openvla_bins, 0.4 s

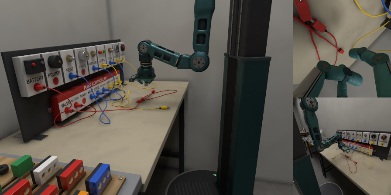R -5 -78 1178, -3 45 89, -7 -89 45, 33, tips 0 27 114, 20 12 152, -21 12 152. Base. Camera 372, -5 -95 -30

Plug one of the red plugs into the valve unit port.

151 114 192 128 182 142 58 128 128 128 128 128 128 128 128 128 128 128 128
